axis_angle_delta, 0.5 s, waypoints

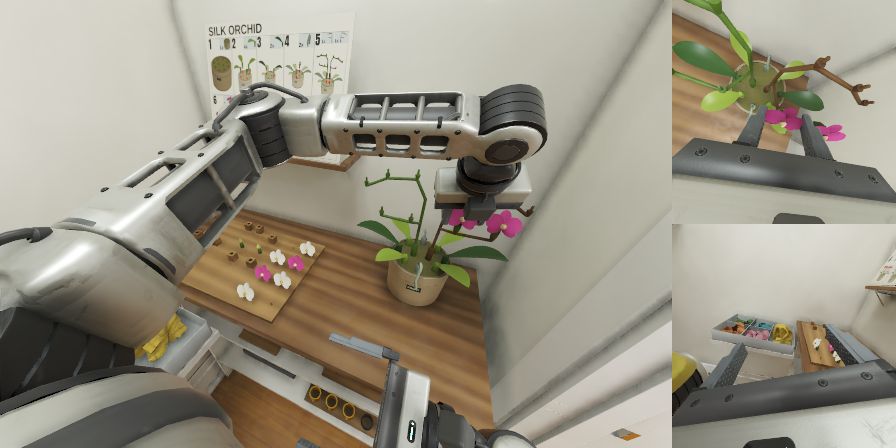R 199 125 180, -24 97 2, 88 21 42, 110. L 528 44 295, 54 3 -84, 29 -94 16, 46. Base. Head 33 35. Camera 111 48 521, 68 45 -57, 55 -83 0

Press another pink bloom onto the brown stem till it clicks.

right position: 0.2 0.0 0.0; rotation: -0.05 1.00 0.05 0.1
left position: 0.3 0.2 0.4; rotation: 0.14 0.99 0.05 1.0; gripper: 3.6
